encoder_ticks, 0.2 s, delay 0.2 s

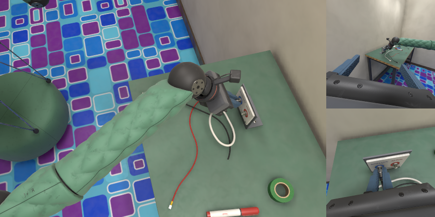R joints 64 64 -61 91 -131 58 32, 939 -584 62, 70 -15 -70, -7 -99 13, 11. L joints 30 9 -19 136 -133 69 -15, 647 -32 251, 55 -83 -7, -82 -52 -22, 110. Torso joints 527. Base. Camera 650 -826 731, 12 39 -91, 95 -30 0
2775,2781,1353,3089,563,2712,2412,11,2384,2150,1837,3590,537,2837,1880,110,527,0,0,2048

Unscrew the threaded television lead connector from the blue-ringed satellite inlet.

2810,2745,1266,3125,270,2875,2341,8,2384,2150,1836,3592,537,2838,1881,110,527,0,0,2048
